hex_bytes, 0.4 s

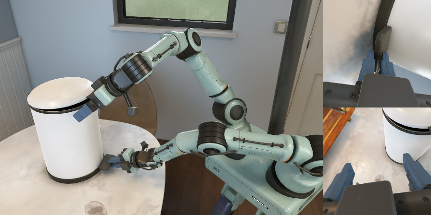R -222 405 704, -71 67 21, 29 0 96, 94. L -205 779 881, -83 43 36, -39 -90 17, 14. Camera 1570, 0 49 87, 100 -1 0

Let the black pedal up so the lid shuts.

8008018008008008000037FD8117F680E8178089DB
